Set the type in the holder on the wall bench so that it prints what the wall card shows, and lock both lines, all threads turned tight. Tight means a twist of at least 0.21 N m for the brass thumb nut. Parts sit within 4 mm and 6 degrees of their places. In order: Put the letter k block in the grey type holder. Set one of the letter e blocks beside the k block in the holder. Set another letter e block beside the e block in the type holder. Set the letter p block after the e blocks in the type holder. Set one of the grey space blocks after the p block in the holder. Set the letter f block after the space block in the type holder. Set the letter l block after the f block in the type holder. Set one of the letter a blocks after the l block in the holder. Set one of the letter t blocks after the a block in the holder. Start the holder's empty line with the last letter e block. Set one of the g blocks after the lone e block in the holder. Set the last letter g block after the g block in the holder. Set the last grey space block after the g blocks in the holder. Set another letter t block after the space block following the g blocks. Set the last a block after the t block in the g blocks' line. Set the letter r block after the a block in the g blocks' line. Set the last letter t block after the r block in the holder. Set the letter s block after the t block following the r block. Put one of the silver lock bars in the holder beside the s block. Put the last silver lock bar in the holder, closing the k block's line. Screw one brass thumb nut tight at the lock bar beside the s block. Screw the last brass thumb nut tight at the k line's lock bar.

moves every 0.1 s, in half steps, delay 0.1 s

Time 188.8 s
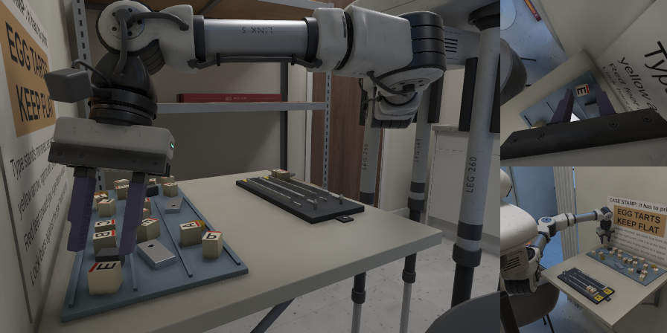C511 R460538324490594467401486491038e553484364

hold
hold
R500500500
R500502500
R501514502
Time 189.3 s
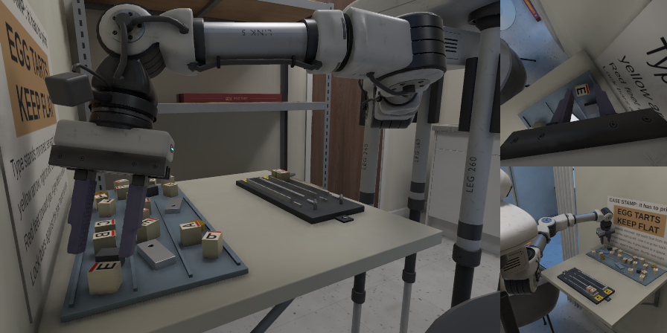C511 R460539324490594466401486491038e554484364

R501526504500498500500
R501528502
R500520500500500500479
R500510500
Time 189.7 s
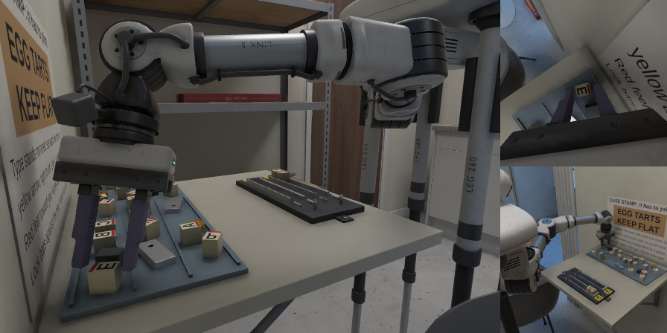C511 R460544324490594466401486490038e554486364

hold
hold
hold
hold
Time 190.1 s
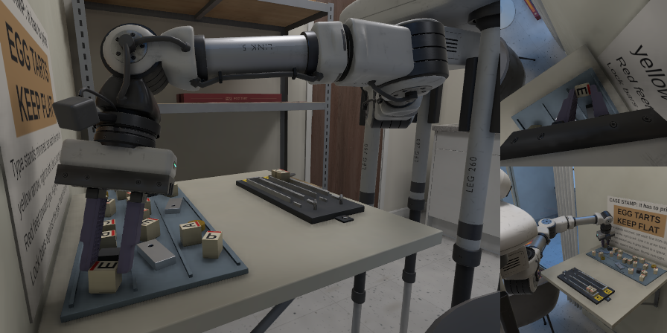C511 R460544325490594466401486491025e554487364

R498498499
R498476499
R500452500
R504446507499504502500
R511462518500512500500
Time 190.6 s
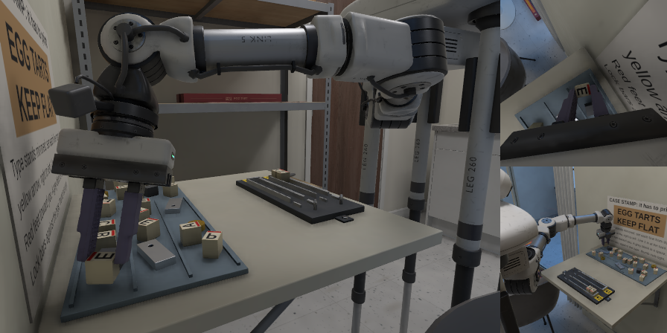C511 R460540325490594466401486491025e554485364

R526480539500532500500
R541488565500552500500
R556494590500570500500
R565498608501584498500e611506478
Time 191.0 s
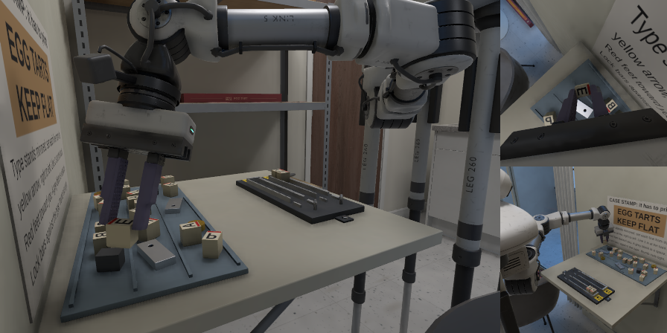C511 R465534332483593469402486512025e564481362

R571500618501592498500e610520481
R573502618501594498500e604524488
R573502618501592498500e590526494
R571502618501592498500
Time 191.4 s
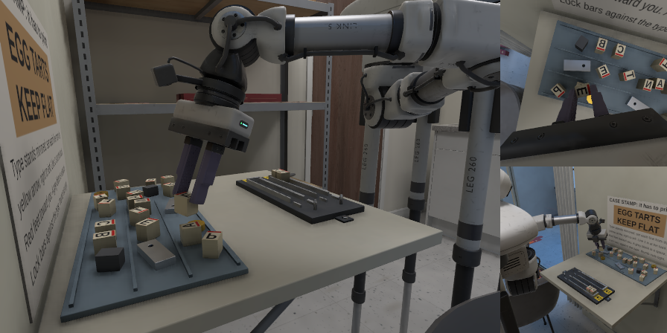C511 R478533355468593483426487566025e587483358

R570502620502594499500
R570502620502594499500
R570500620501594498500
R570500620501594498500
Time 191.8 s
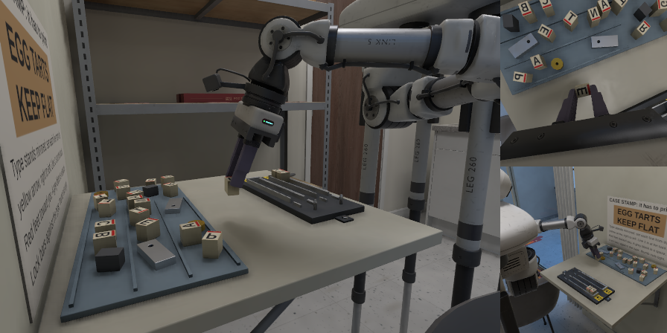C511 R493534379465594506481487597025e601489358

R570502620501594498500
R571502618501594498500
R571502618501594498500
R569502615501590498500
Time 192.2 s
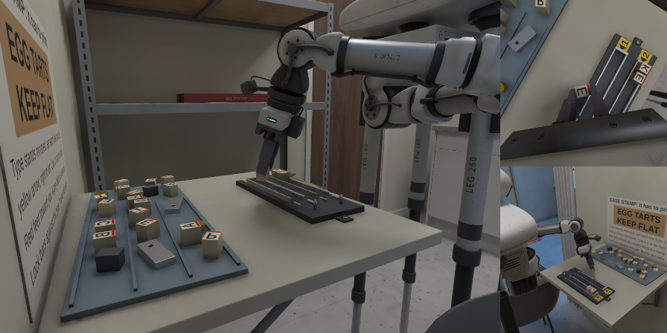C511 R507534403476594525545488589025e603496357

R556502597500576500500
R542504574502558499500
R526506546502536499500
R514508523501518498500
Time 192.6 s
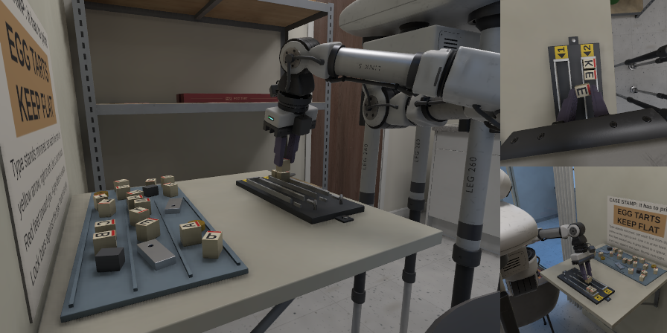C511 R518534423492594533584488553025e597500356

R505506510500506500500
R501506504
hold
hold
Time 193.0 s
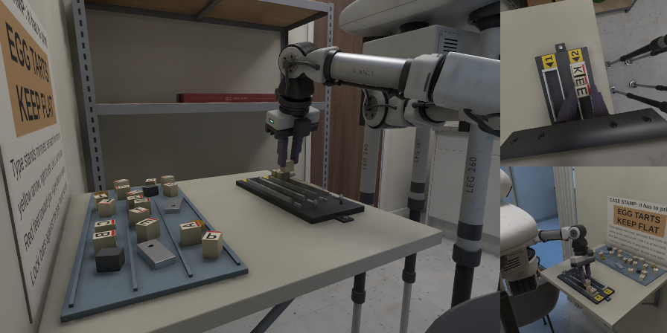C511 R520535426495594534588487547025e595501356

hold
R501500496
R504500493500502500500
R505502491
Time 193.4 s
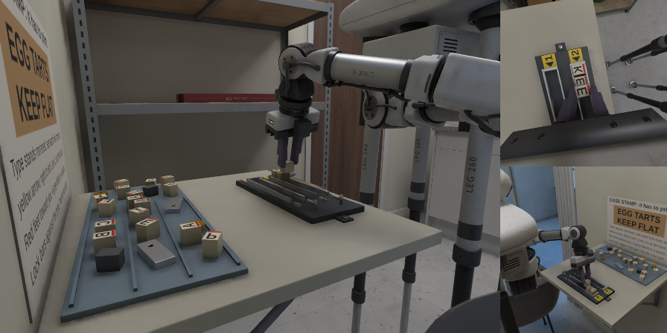C511 R520536426495594534588487546025e595501356

R504506495
R501510498
R500512500
R500512500
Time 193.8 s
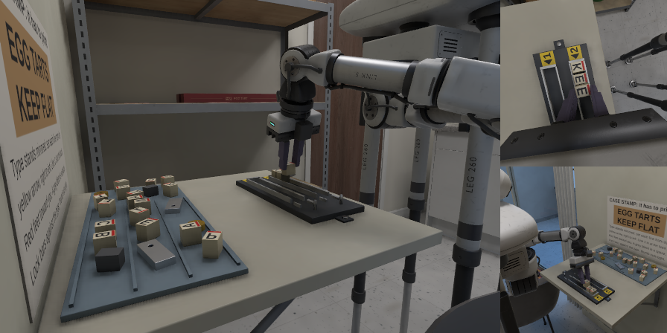C511 R521537425496594534588487546025e596502356

R499512502
R499512502
R499512504
R499512504
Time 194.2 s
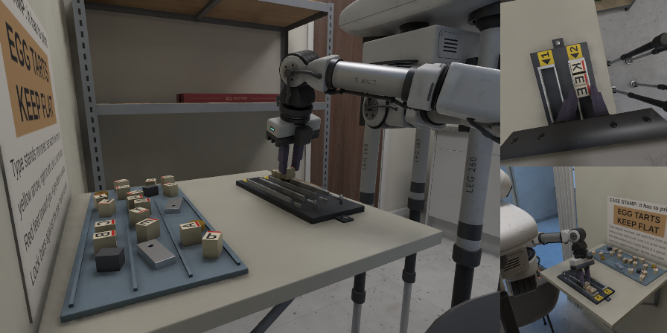C511 R521540425496594534588487546025e596504356

R499510504
R496510505
R496510507
R498510508
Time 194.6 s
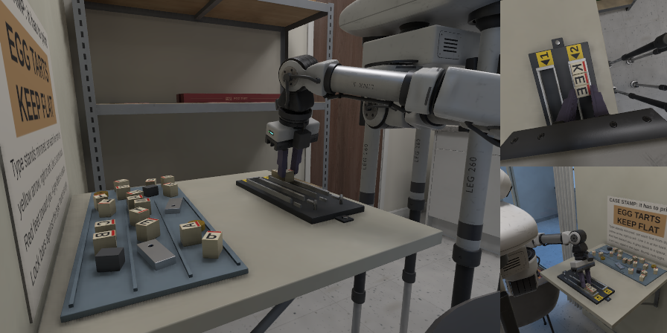C511 R520542426495594534588488546025e596504356

R499506504
R499504502
hold
hold
R500500500
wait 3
R500500500500500500510
hold
hold
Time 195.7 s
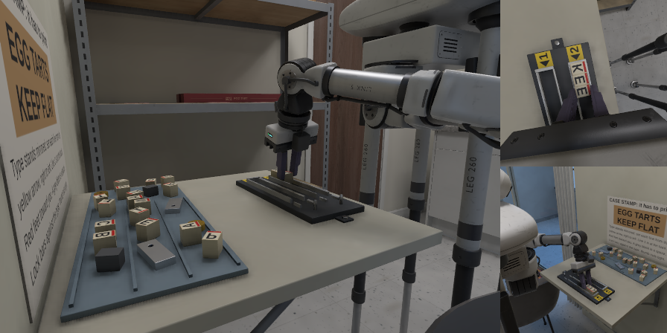C511 R520543427496594534588488546025e595505356

hold
hold
hold
R500498500
R499488502
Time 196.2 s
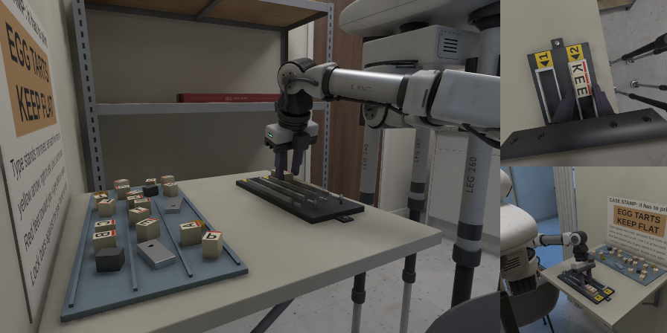C511 R520543427496594534588488546035e595505356

R499476502
R497474495500498500500
R493480481498494499500
R482486455494486498500
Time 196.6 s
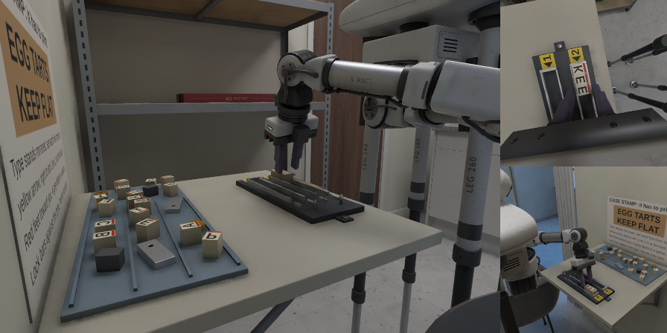C511 R520538426495594534588488547035e595503356

R472490429492478500500
R460496400488468498500
R453500381487462496500
R449500372485460493500
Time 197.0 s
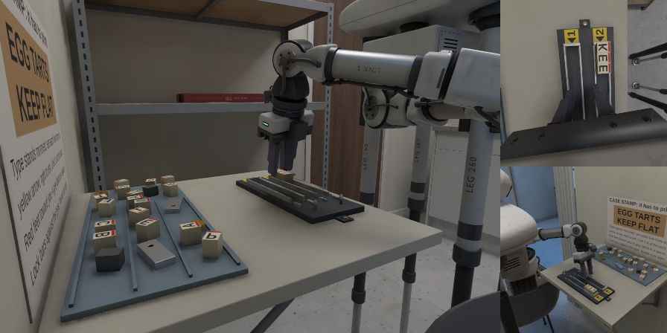C511 R513537410491596527578490562035e598499356

R449500372485458493500
R447498371485458493500
R447500371486458491500
R448500369486458491500
